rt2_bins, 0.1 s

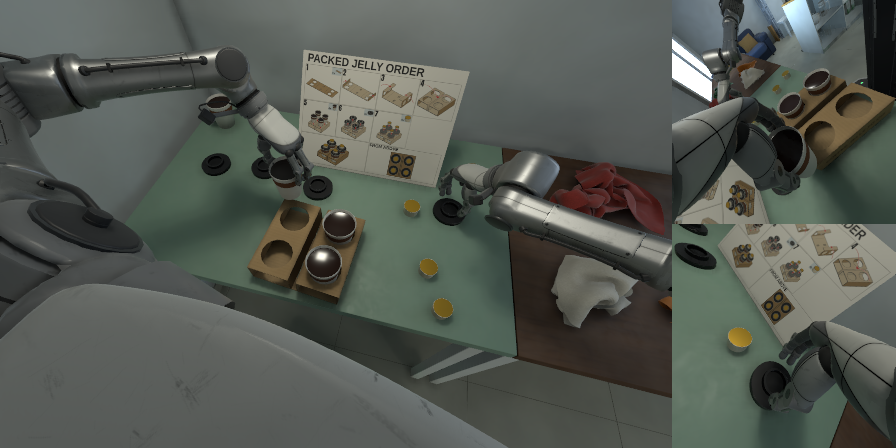R 666 -12 56, -1 0 -100, 71 71 0, 56, tips 13 15 134, 25 88 136, 7 86 135, -11 44 71. L 484 368 149, 0 0 -100, 0 100 0, 68, tips 12 -8 134, 26 -92 135, 7 -94 135, -12 -46 60. Base. Head 28 57. Camera 118 35 667, 48 26 -84, 47 -88 0

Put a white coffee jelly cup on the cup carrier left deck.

0 129 128 128 128 128 128 119 128 128 128 128 128 128 128 128 128 128 128 128 118 119 127 128 128 115 124 128 128 128 128 128 128 128 128 128 128 128 128 128 128 128 128 128
